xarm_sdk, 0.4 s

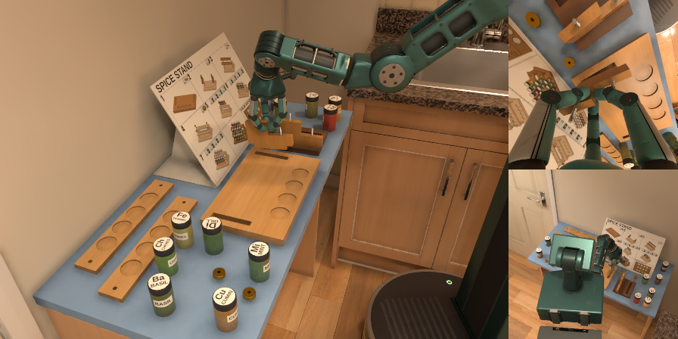R 584 -166 114, 0 0 -100, -9 100 0, 8, tips 0 -15 151, 7 4 150, -11 7 152. Base. Camera 643 846 680, -2 -82 -57, -100 4 -3
arm.set_servo_cartesian([583.6, -166.2, 114.4, 179.8, -0.1, -174.8])
arm.set_gripper_position(47)
arm.move_thumb(0.0, -15.3, 151.2)
arm.move_index(7.5, 4.3, 150.3)
arm.move_middle(-11.3, 6.5, 151.6)
base.move(0.0, 0.0, 0.0)

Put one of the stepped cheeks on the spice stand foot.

arm.set_servo_cartesian([576.2, -168.6, 103.4, 175.9, 5.2, -173.8])
arm.set_gripper_position(3)
arm.move_thumb(-1.0, -0.4, 142.9)
arm.move_index(4.5, 0.3, 148.2)
arm.move_middle(3.7, -10.5, 138.6)
